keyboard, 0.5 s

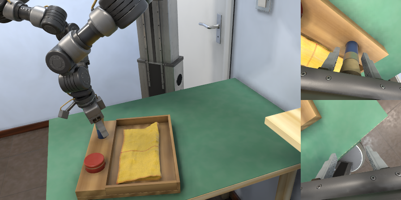R -337 468 1015, 5 98 -21, -97 9 21, 70. L -213 532 770, 22 97 11, -43 0 90, 54. Camera 601, -4 49 87, 100 9 0

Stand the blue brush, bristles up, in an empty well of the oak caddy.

L> d1 r63
